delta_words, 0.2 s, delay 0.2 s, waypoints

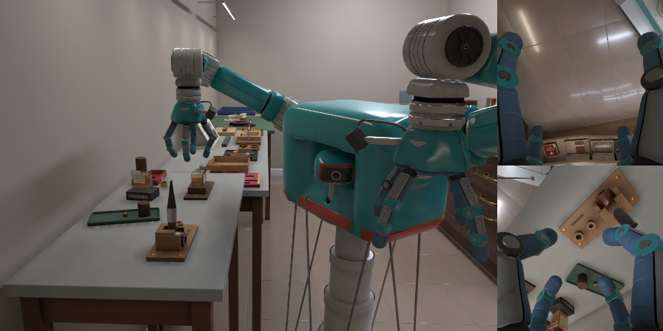R -143 208 959, -1 100 0, -100 -1 4, 62, tips 0 -38 123, 37 0 123, 0 37 123, -37 0 123. L 217 195 464, 0 100 0, -46 0 89, 126, tips 0 73 123, 73 0 123, 0 -73 123, -73 0 123. Base. Camera 441, 0 24 97, 100 0 0

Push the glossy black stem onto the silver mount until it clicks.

done
